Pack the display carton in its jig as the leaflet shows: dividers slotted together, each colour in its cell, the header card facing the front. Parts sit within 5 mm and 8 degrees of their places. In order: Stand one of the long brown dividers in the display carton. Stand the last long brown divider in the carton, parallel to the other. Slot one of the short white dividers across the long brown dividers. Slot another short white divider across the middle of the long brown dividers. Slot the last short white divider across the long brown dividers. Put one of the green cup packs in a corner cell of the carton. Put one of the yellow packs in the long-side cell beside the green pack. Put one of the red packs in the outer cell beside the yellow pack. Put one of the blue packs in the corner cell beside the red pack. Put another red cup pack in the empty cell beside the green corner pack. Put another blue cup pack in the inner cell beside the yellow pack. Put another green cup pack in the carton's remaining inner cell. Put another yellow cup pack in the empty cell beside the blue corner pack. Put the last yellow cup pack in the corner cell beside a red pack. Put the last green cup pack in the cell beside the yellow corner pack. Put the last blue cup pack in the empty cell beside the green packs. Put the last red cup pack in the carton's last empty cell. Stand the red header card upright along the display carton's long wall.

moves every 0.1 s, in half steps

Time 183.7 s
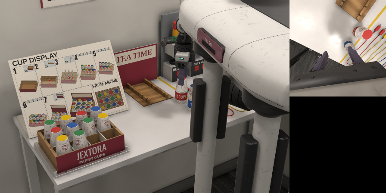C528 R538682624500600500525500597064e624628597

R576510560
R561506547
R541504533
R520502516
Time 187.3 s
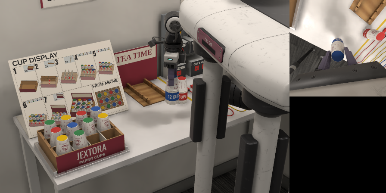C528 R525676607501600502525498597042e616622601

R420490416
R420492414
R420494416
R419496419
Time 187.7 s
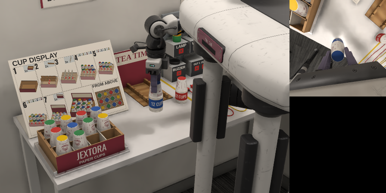C528 R508674590501600502525498597042e598616607

R417498419498500500500
R413498420
R412498424
R411498427
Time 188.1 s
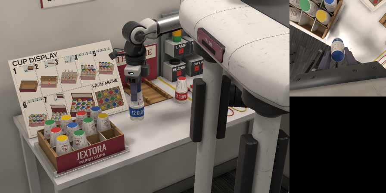C528 R493674576501600502525498597042e575612610

R409500429e381496493
R406502432
R403504437
R403504445
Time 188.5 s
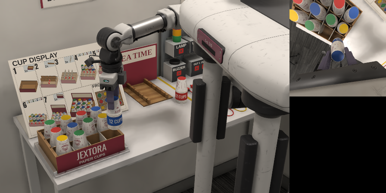C528 R474674563501600502525498597042e551611608

R409506454
R427506468
R450506481
R473502492
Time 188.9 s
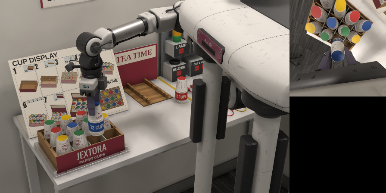C528 R458675556501600502525498597042e534612602

hold
hold
hold
hold
R502516500
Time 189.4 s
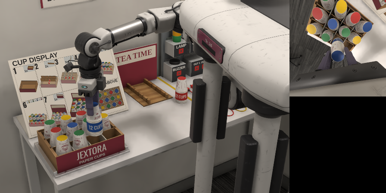C528 R457675556500600502525498597042e533612602

R502530500500498498500
R502540500
R500542500
R500550500
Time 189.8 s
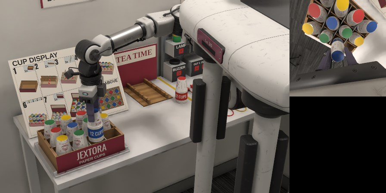C528 R457681556501600502524498597042e532615603

R500556500
R500560502
R500558500
R500546500
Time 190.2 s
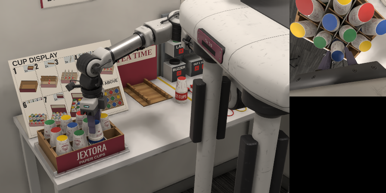C528 R457694556501600502524498597042e531620604

R500532500499500502512
hold
R502506500500500500500
R500500500
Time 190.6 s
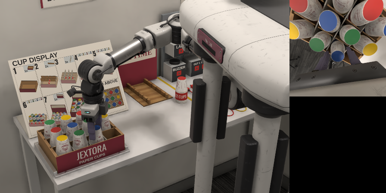C528 R458698556500600501524499597054e531622604

hold
hold
hold
R500484500
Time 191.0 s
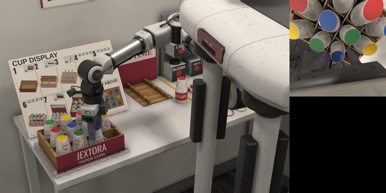C528 R458698556501600501524498597054e531622604

R500466502
R504438507
R512422518500500500510
R530418538
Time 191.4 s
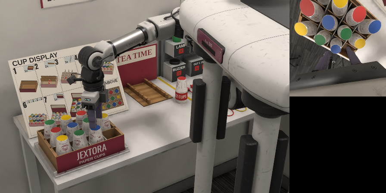C528 R458687557500600501524499597054e534617604

R547430559
R561450576
R567468583
R570484586500502500500
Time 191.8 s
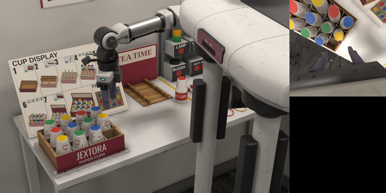C528 R472676573500600501524499597064e551612608

R570494586e600512522
R572502586
R570504586
R572508588
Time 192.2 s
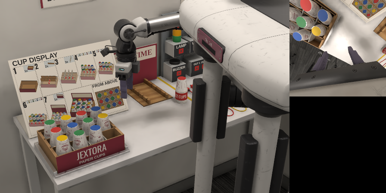C528 R484676588500600501525499597064e571614611

R572508588
R572510588500500500500
R570510586
R570510586
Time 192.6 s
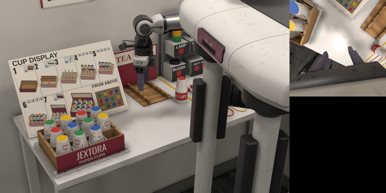C528 R501678607500600500525500597064e589618610

R570510586
R572510588
R572510588
R572510588
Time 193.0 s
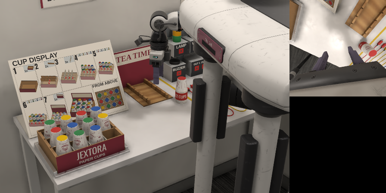C528 R516680624500600500525500597064e603621607

R572512586
R572512586
R572512586
R569512582
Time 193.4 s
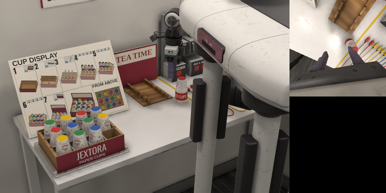C528 R529682639500600500525500597064e611624604

R563510575
R549508558
R534506539
R517504521
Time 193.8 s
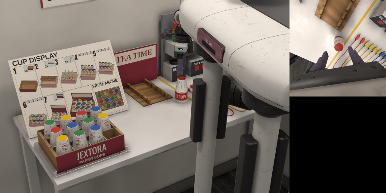C528 R540684652500600500525500597064e615626602

hold
hold
hold
R500514500
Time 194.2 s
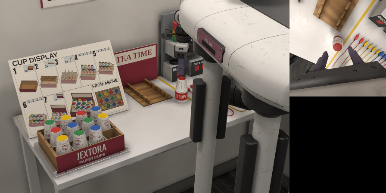C528 R540684652500600500525500597064e615626602

R500532500
R498554500
R498564500
R500560498
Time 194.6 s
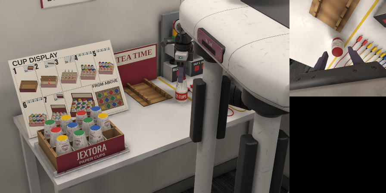C528 R540695652500600500525500597064e615631603

R500544498
R500524500
R500508500
hold
R500498500500500500475
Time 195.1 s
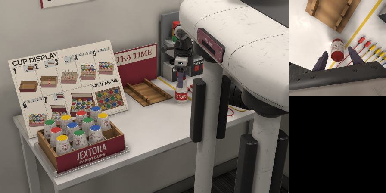C528 R540699652500600500525500597064e615634603

R500500500
hold
hold
hold
hold
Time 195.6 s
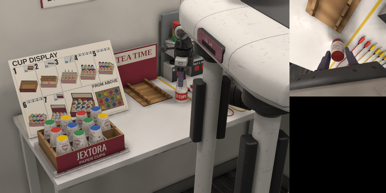C528 R540699652500600500525500597044e615634603

hold
hold
hold
R500500500500500500496
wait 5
R500482498e500500500
R497464495
